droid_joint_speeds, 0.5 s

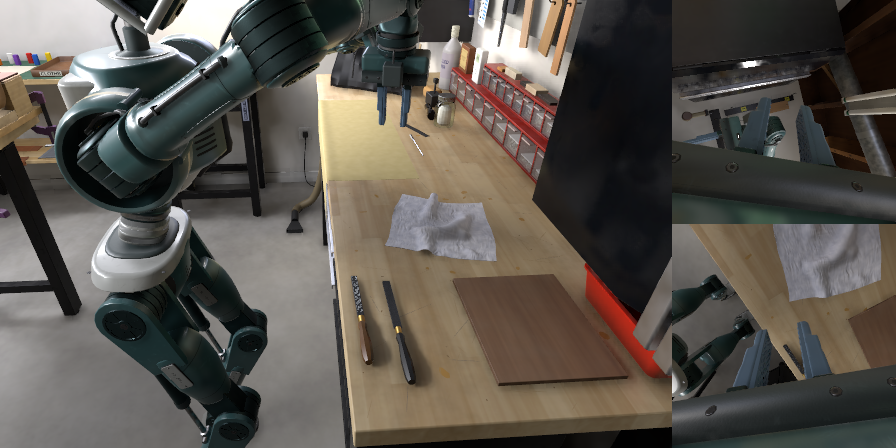R joints 127 20 -108 82 -54 85 -15, 476 -51 279, 4 11 -99, 95 -31 0, 28. L joints 62 68 -47 103 11 29 -21, 519 220 423, 44 -80 41, -43 22 88, 28. Torso joints 438. Base. Camera 318 -839 564, 5 84 -55, 100 -7 0

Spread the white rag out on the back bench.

[0.00, 0.00, 0.00, 0.00, 0.00, 0.00, 0.00, 0.74, 0.58, -0.55, -0.51, -0.52, -1.07, 0.95, -0.53, 0.75, -0.002, 0.000, 0.000, 0.000]
